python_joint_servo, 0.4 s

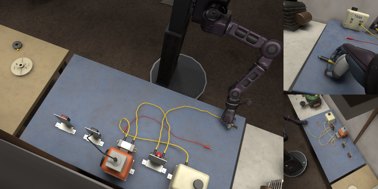R joints 95 7 134 108 -7 -33 -64, 387 -513 -2, 46 -10 -88, -22 -98 0, 8, tips 15 24 90, 15 55 91, 6 36 62, -8 34 55, -18 33 50. Torso joints 638. Base. Camera 43 -1055 1197, -14 39 -91, 92 39 2
arm.servo_j([1.660, 0.126, 2.345, 1.880, -0.128, -0.571, -1.117])
arm.gripper.move(0.008)
arm.move_thumb(0.015, 0.024, 0.090)
arm.move_index(0.015, 0.055, 0.091)
arm.move_middle(0.006, 0.036, 0.062)
arm.move_ring(-0.008, 0.034, 0.055)
arm.move_little(-0.018, 0.033, 0.050)
torso.move(0.638)
base.move(0.000, 0.000, 0.000)

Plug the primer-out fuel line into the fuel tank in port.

arm.gripper.move(0.001)
arm.move_thumb(0.015, 0.029, 0.090)
arm.move_index(0.016, 0.048, 0.091)
arm.move_little(-0.018, 0.033, 0.049)
